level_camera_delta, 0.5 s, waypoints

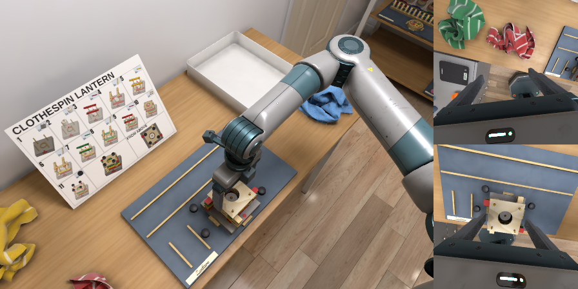R 67 776 363, 0 100 0, 69 0 73, 112. L -271 594 -49, 0 100 0, 37 0 93, 128. Base. Camera 898, 2 83 56, 100 -3 0

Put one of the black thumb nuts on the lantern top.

R570492534500399500460 L500500500 B500500500
